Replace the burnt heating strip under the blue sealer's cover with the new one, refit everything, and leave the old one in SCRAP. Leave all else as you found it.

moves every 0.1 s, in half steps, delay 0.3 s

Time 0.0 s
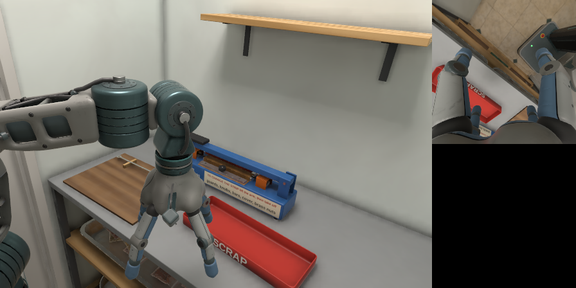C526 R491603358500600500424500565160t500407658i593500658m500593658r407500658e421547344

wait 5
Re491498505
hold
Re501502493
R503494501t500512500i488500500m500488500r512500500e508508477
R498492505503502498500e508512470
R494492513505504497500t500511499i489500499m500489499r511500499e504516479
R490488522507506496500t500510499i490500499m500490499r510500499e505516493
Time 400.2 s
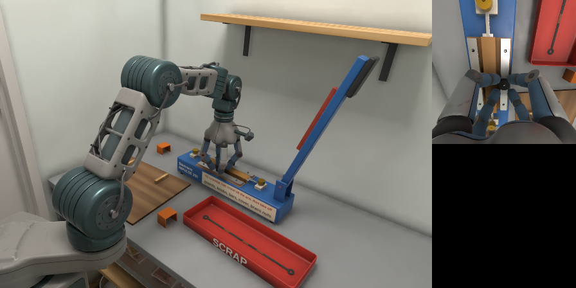C526 R515622462500600500403500476028t500476657i524500658m500524658r476500658e473542405

hold
Rt500511500i488500500m500488500r512500500
hold
Rt500503499i495500498m500495498r505500498
Rt500503497i492500495m500492495r508500495
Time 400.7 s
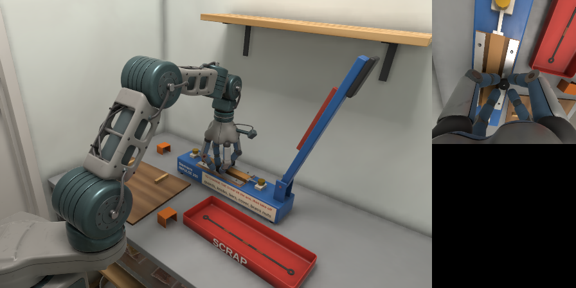C526 R515622462500600500404500471024t500479658i521500658m500522658r479500658e473542405

hold
Rm500493496r507500496
R500502500500524500500i495500497m500496498
R502504499500568500500t500502499i495500498m500496498r505500498
R500504500500600500500t500503499i495500498m500495498r505500498
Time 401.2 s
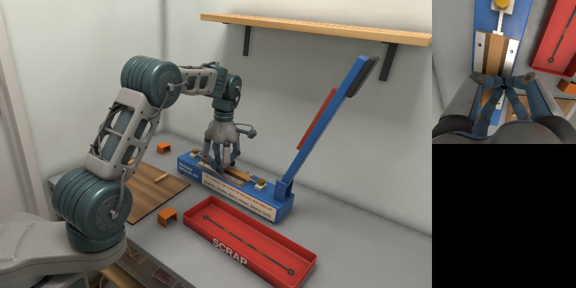C526 R514621462500600500404500471009t500485656i514500656m500513655r486500655e473542405

R500504500500612500500i494500497m500494497r506500497e501500502
R502504499500612500500t500503499i493500497m500493497r507500497
R502504499500612500500t500503498i491500496m500492496r508500496
R502504499500612500500t500504498i490500495m500491495r510500495
R502504499500612500500i489500494m500490494r511500494
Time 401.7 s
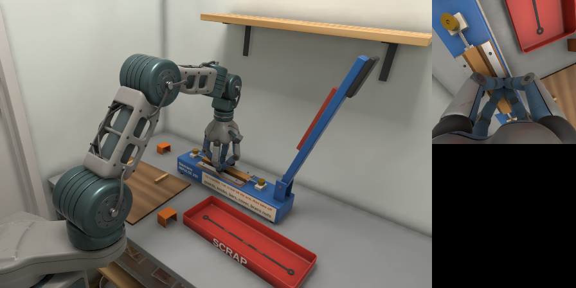C526 R514621462500600500414500551006t500487655i513500655m500512655r487500655e473541405

R502504499500612500500t500505497i488500493m500489493r512500493
R502504499500614500500t500506497i487500493m500487493r513500493
R502504499500614500500t500507496i486500492m500486492r514500492
R500504500500612500500i485500491m500485491r515500491
R500504500500612500500t500508495i484500490m500484490r516500490
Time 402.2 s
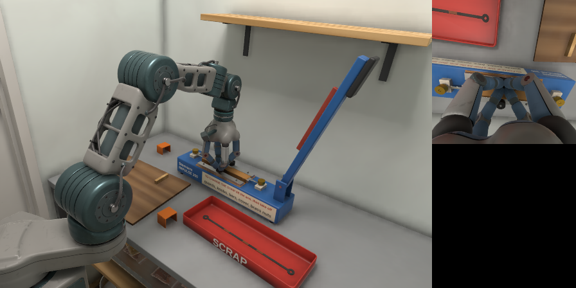C526 R515622462501600500500500600006t500487655i512500655m500512655r487500655e471539407

R500504500500612500500t500509495i483500490m500483490r517500490
R500504500500612500500t500510495i482500489m500482489r518500489e499500503
R500504500500612500500t500510494i480500488m500481488r520500488
R502504499501612502500t500511493i479500487m500480487r521500487
R500504500500612500500t500512493i478500486m500479486r522500486
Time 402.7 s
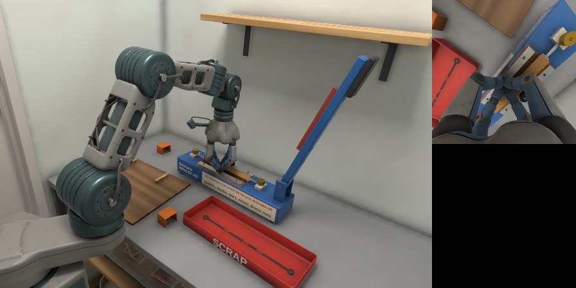C526 R515622462501600500586500552006t500487655i512500655m500512655r487500655e470538408

R500504500500612500500i477500485m500478485r523500485
R500504500500612500500t500513492m500477485
R500504500500612500500
R500504500500612500500
R500504500502612499500
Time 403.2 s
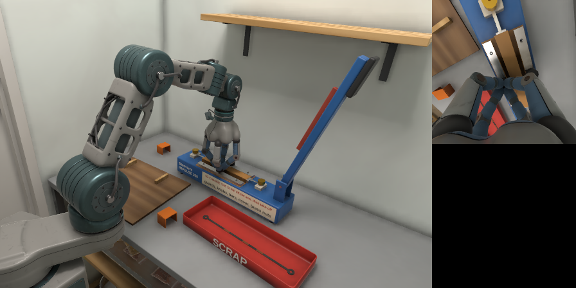C526 R515622462500600500588500453006t500487655i512500655m500512655r488500655e468537411

R500504500500612500500
R500504500500612500500
R500504500500612500500
R500504500499588498500e495500503
R500504500499544498500
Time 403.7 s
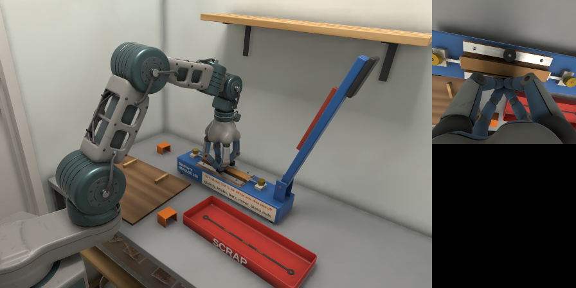C526 R515622462500600500506500400006t500487655i512500655m500512655r488500655e465536413

hold
R500504500500502500500
hold
hold
Rt500511494i479500487m500480487r521500487
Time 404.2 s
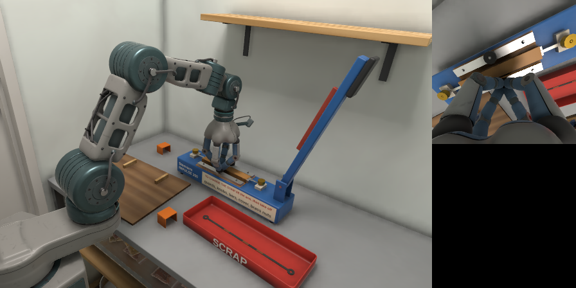C526 R515622462500600500466500406006t500487655i512500655m500512655r488500655e465536414

Rt500503498i491500495m500492495r509500495
Rt500493502i506500501m500506501r494500501
Rt500489503i511500503m500511503r489500503
Ri513500503m500512503r487500503
R500502500i511500502m500509502r488500503
Ri504500501m500503501r495500501
Ri499500500r501500500
Ri498500500
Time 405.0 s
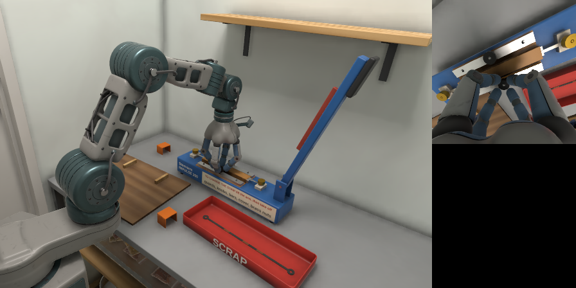C526 R515622462500600500466500406027t500477657i524500657m500523657r476500658e465537414

hold
R500500500500476500500
R500500500500432500500
R500500500500400500500
R502500499500390500500
R500500500501390502500
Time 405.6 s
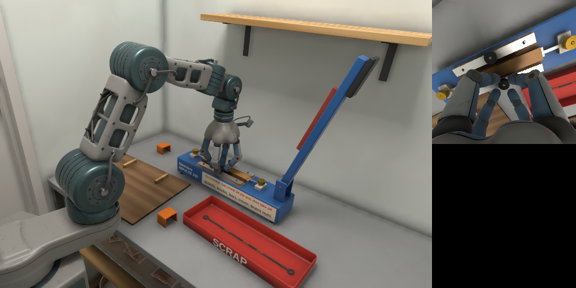C526 R514622462500600500480500402028t500476657i523500658m500524658r477500658e465537413

R500500500501390502500
R500500500500390500500
R500500500500390500500
R500500500500390500500
R502500499500390500500
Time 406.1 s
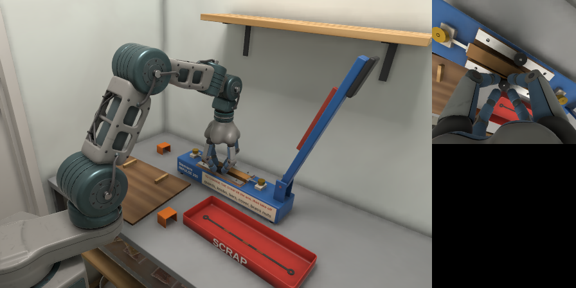C526 R515622462500600500572500431028t500476657i523500658m500524658r477500658e467537411

R500500500500390500500
R500500500498390501500
R500500500498390501500e512506489
R500500500500390500500
R501502497500390500500
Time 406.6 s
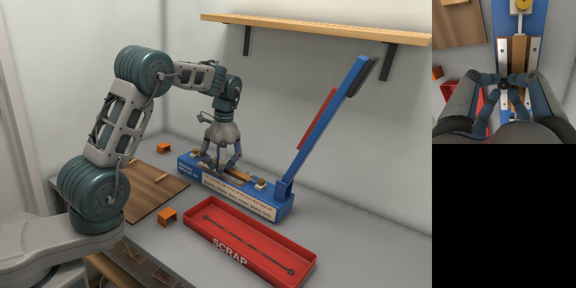C526 R515622462500600500597500526028t500476657i523500658m500524658r477500658e469538409

R500500500500388500500
R498500501500388500500
R500500500500390500500
R500500500500390500500
R500500500498390501500
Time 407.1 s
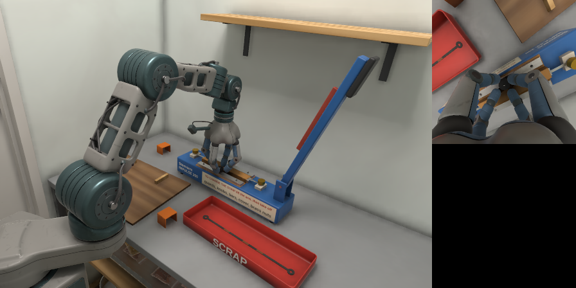C526 R515622462500600500527500596028t500476657i523500658m500524658r477500658e471539407

R500500500500390500500
R500500500500390500500
R500498500500390500500
R500500500500390500500
R500500500500390500500e505510493
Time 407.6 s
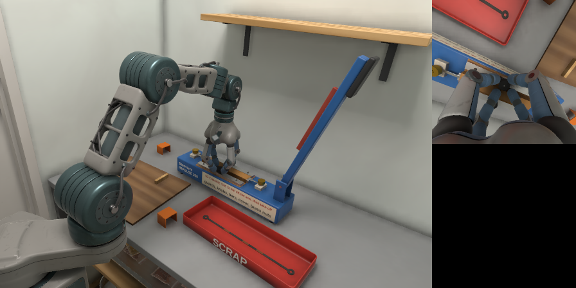C526 R515622462500600500431500573028t500476657i523500658m500524658r477500658e473540406

R500500500500390500500
R500500500500414500500
R500500500500458500500
R500500500500488500500
hold
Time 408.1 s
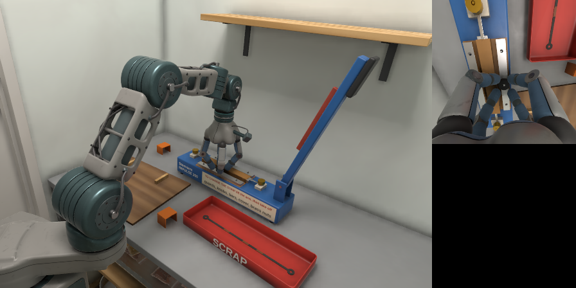C526 R515622462500600500402500481028t500476657i523500658m500524658r477500658e474542405

hold
Rt500512500i489500500m500488500r511500500
Rt500505498i493500497m500492497r507500497
Rt500504500i496500500m500496500r504500500
Rt500506497i492500496m500490495r508500496
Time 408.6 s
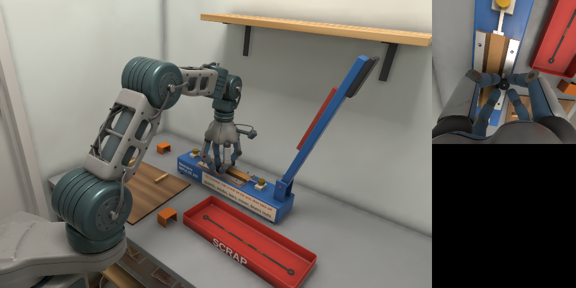C526 R515622462500600500405500470027t500477658i523500658m500523658r477500658e474542405

Rm500491496
hold
R500504500500526500500i495500497m500494497r505500497
R500504500500570500500t500503499i496500498m500495498r504500498
R500504500500600500500i495500498m500494498r505500498
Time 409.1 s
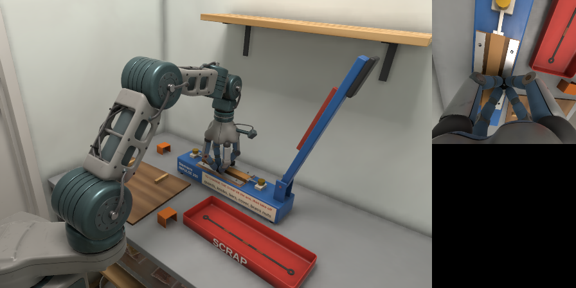C526 R515622462500600500405500470009t500486656i514500656m500514656r486500655e474542404

R500504500500610500500t500504498i494500497m500493497r506500497
R500504500500612500500i492500496m500492496r508500496
R500504500500612500500t500505497m500491495r509500495
R500504500498612501500i490500495m500490494r510500495e500500504
R500504500498612501500t500506497i489500494m500488494r511500494
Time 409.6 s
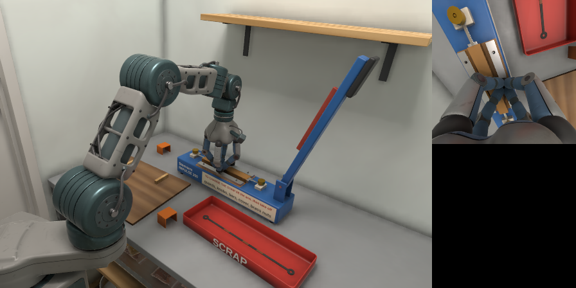C526 R515622462500600500409500542006t500487655i513500655m500513655r487500655e472540405

R500504500500612500500t500507496i488500493m500487493r512500493
R500504500500612500500i487500493m500486492r513500493
R500504500500612500500t500508496i486500492m500485492r514500492
R500504500500612500500t500509495i485500491m500484491r516500491
R500504500500612500500t500510495i483500490m500483490r517500490
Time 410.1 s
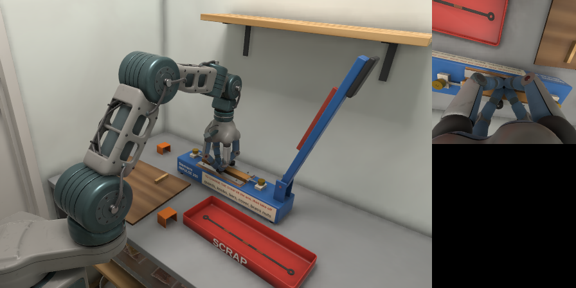C526 R515622462500600500490500599006t500487655i513500655m500513655r487500655e472539407

R500504500500612500500t500511494m500482489r518500489
R500504500500612500500i481500489m500481488r519500489
R500504500500612500500t500512493i480500488m500480487r520500488e498500505
R500504500500612500500t500513493i479500487m500479487r521500487
R500504500501612502500t500513492i478500486m500478486r522500486
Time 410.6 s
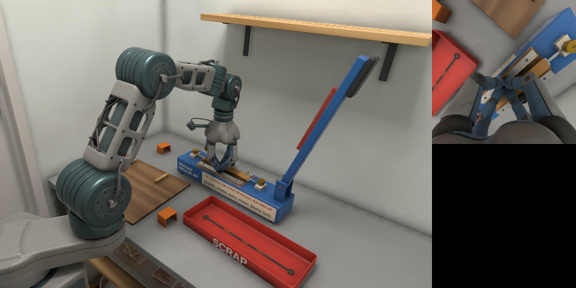C526 R515622462501600500580499560006t500487655i513500655m500513655r487500655e469538409

R500504500500612500500t500514492i477500485m500477485r523500485
R500504500500612500500
R500504500500612500500
R500504500500612500500
R500504500500612500500
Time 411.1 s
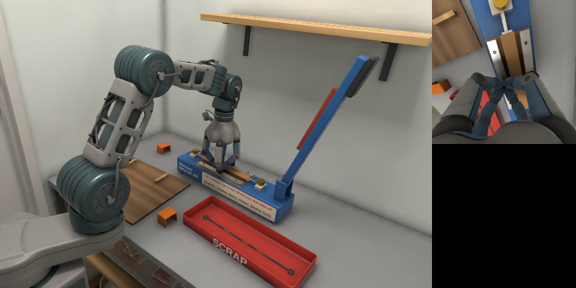C526 R515622462500600500593500463006t500487655i513500655m500513655r487500655e468537411

R500504500500612500500
R500504500500612500500
R500504500499612498500e493498504
R500504500499588498500
R500504500500544500500
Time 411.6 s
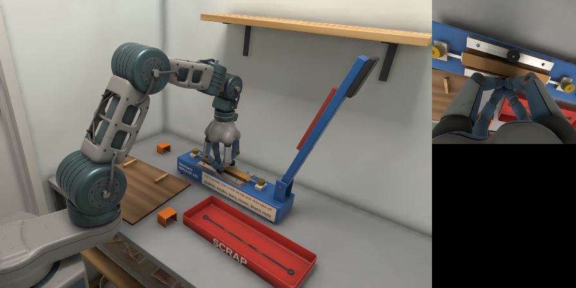C526 R515622462500600500516500401006t500487655i513500655m500513655r487500655e466537413

hold
hold
hold
Rt500509495i484500490m500484490r516500490
Rt500498500i499500498m500499498r501500498
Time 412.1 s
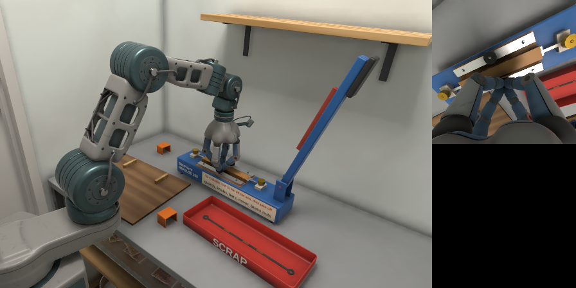C526 R515622462500600500466500406006t500487655i513500655m500513655r487500655e465536414

Rt500490502i509500502m500510502r490500502
Rt500488503i512500503m500512503r488500503
Rt500488503m500513503r489500503
Rt500496501i505500502m500506502
Rt500501500i501500500m500501500r499500500
Rt500502500
Rr501500500
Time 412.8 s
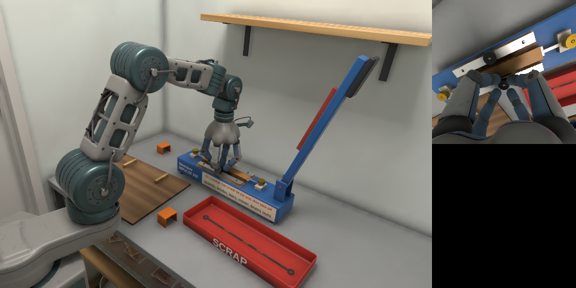C526 R515622462500600500466500406030t500475658i523500657m500524657r477500657e465536414

R500500500500492500500m500499500
R500500500500454500500
R502500499500414500500
R502500499500394500500
R500500500500390500500
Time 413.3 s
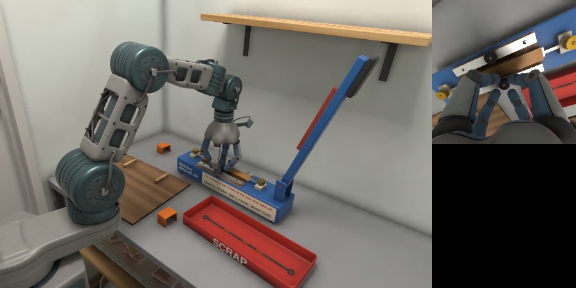C526 R514622462500600500480500402028t500477658i523500657m500524658r476500657e465536413

R500500500500390500500
R500500500500390500500
R500500500500390500500
R500500500500390500500
R500500500498390501500
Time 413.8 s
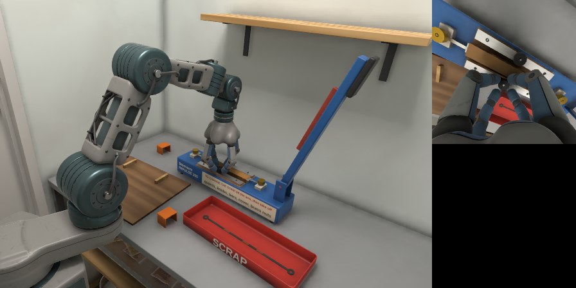C526 R515622462501600500572499431028t500477658i523500657m500524658r477500657e467537411

R500500500498388501500
R500500500501388502500
R500500500501390502500e513506486
R500500500500390500500
R500500500500390500500
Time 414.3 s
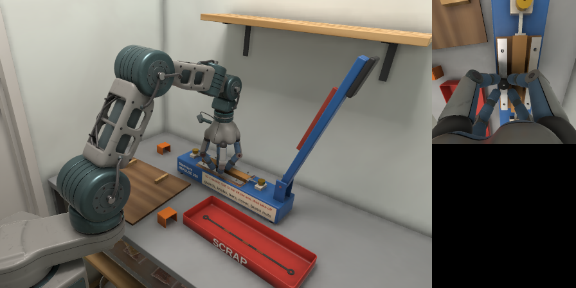C526 R515622462500600500596500527028t500477658i523500657m500524658r477500657e469538409

R500500500500390500500
R500500500500390500500
R501500497500390500500
R498500501498390501500
R500500500499390498500
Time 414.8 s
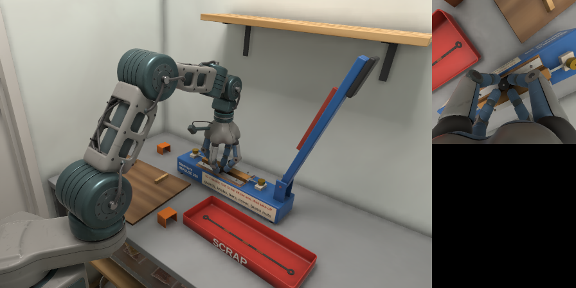C526 R515622462500600500527500596028t500477658i523500657m500524658r477500657e471539407

R500500500500390500500
R499500498500390500500
R500500500500388500500
R501500502500390500500e508510493
R500500500500390500500
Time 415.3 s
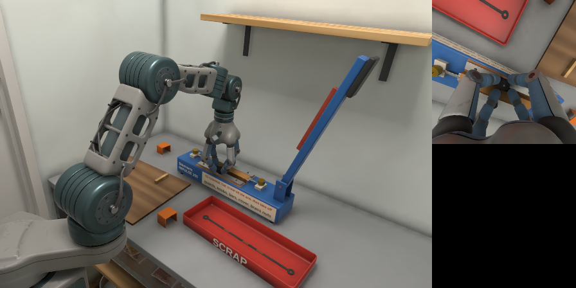C526 R514622462500600500432500573028t500477658i523500657m500524658r477500657e472540406

R500500500500390500500
R500500500500396500500
R498500501500434500500
hold
hold
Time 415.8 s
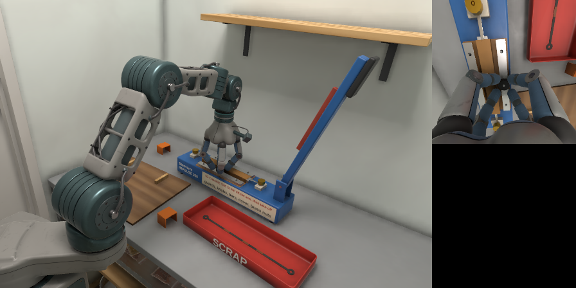C526 R515622462500600500402500481028t500477658i523500657m500524658r477500657e474542405

hold
Rt500511500i489500500m500488500r511500500
Rt500505498i494500498m500493497r507500497
Rt500502500i497500500m500496500r504500500
Rt500507496i492500496m500491495r508500496
Rm500492497
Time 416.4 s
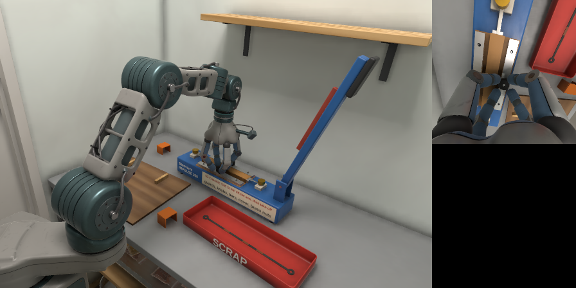C526 R515622462500600500404500471019t500481658i519500658m500519658r481500658e474542404

Ri493500497
R500504500500524500500t500504499m500494498r505500498
R502504499500568500500i497500499m500495498r504500499
R502504499500600500500t500503499i495500498m500495497r505500498
R502504499500610500500t500504499i494500497m500493497r506500497
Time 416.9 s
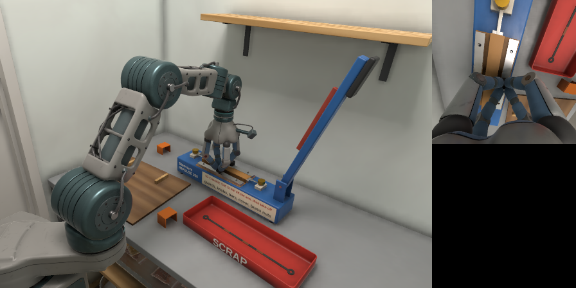C526 R514622462500600500404500473007t500487655i513500655m500513655r487500655e474542404

R500504500500612500500t500504498i493500496m500492496r507500496
R500504500498612501500t500505497i492500495m500491495r508500495e500502504
R500504500498612501500t500506497i491500495m500490495r509500495
R500504500500612500500t500507497i490500494m500489494r510500494
R500504500500612500500t500507496i488500493m500488493r512500493
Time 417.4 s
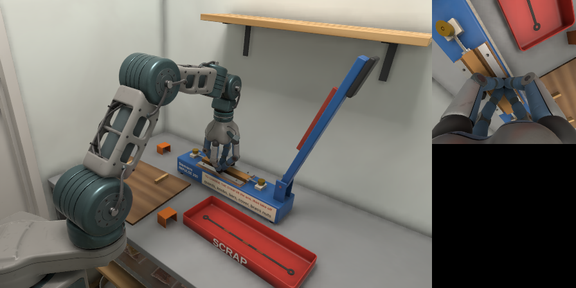C526 R515622462501600500420500560006t500487655i513500655m500513655r487500655e473540405

R500504500500612500500t500508496i487500493m500487492r513500493
R500504500500612500500t500509495i486500492m500485491r514500492
R500504500500612500500t500510495i485500491m500484491r515500491
R500504500501612502500t500510494i484500490m500483490r516500490
R500504500500612500500
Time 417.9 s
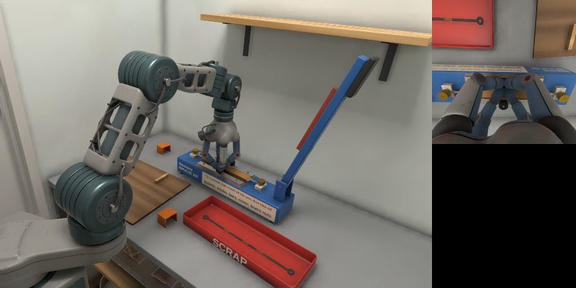C526 R515622462501600500510500600006t500487655i513500655m500513655r487500655e471539407

R500504500500612500500t500512493i482500489m500481488r518500489
R500504500500614500500t500513493i481500488m500480487r519500488
R500504500500612500500i480500487m500479486r520500487e497498502
R500504500500612500500t500514492i479500486m500478486r521500486
R500504500502612499500i478500486m500477485r522500486
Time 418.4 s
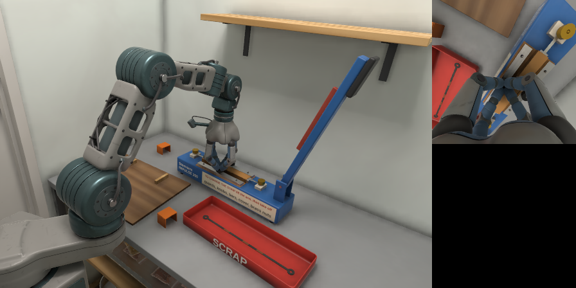C526 R515622462500600500590500543006t500487655i513500655m500513655r487500655e469538409

R500504500500612500500t500515491i477500485r523500485
R500504500500612500500
R500504500500612500500
R500504500500612500500
R500504500500612500500
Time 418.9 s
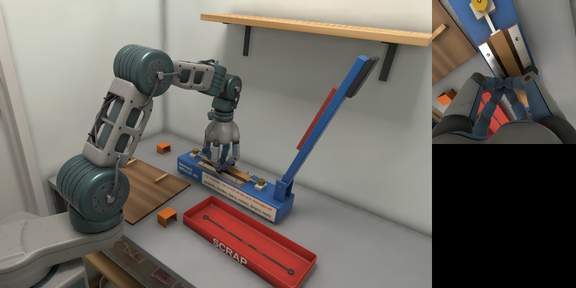C526 R515622462500600500583500445006t500487655i513500655m500513655r487500655e468537411

R500504500499614498500
R500504500499614498500e492500507
R500504500500588500500
R502504499500544500500
hold
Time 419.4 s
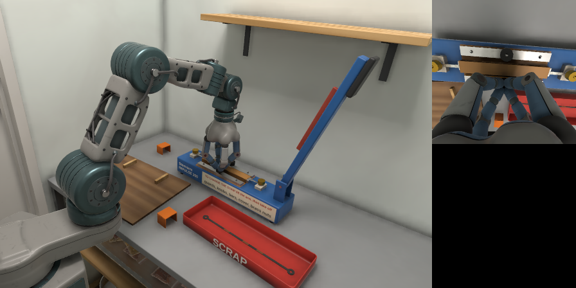C526 R514622462500600500495500400006t500487655i513500655m500513655r487500655e465536413

hold
R500502500i478500486r522500486
R500500500t500506495i488500491m500487491r512500491
R500498500t500489500i508500499m500508499r492500499
R500494500t500477502i523500502m500523502r477500502
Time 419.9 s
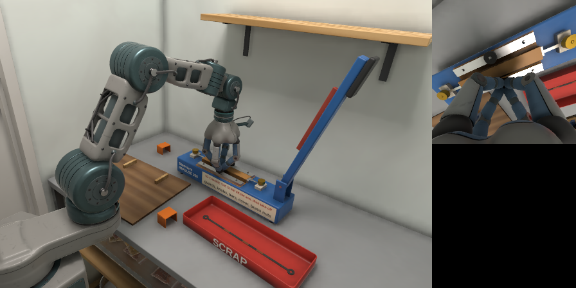C526 R514622462500600500467500406006t500487655i513500655m500513655r487500655e465537414

R500486500t500476504i526500504m500527504r474500504
R498484501500498500500i518500503m500518503r482500503
R487476514500482500500t500495501i507500501
R472472532500462500500t500499500
R454484553500436500500
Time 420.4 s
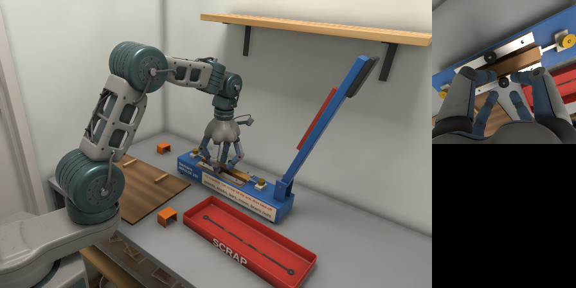C526 R514620462500600500467500406053t500464657i536500657m500536657r465500657e465536413

R438500570500414500500
R433508577500406500500
R432506578500404500500
R431504576500404500500
R431502576500404500500
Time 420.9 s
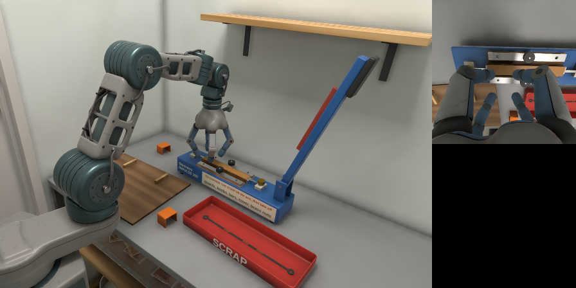C526 R502617477500600500528500404055t500463657i537500657m500537658r463500657e460537420

R431504576501404502500
R433510577501404502500
R434518574500404500500
R434526574500406500500
R436534573500408500500
